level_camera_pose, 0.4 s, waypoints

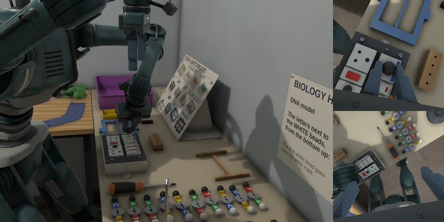R -69 173 823, 0 100 0, -10 0 -99, 110. L -116 463 1047, -21 87 46, 91 1 40, 22. Base. Camera 562, 1 35 94, 100 -4 0
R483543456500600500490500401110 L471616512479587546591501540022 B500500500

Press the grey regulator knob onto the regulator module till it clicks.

L471617512480587544591500541011
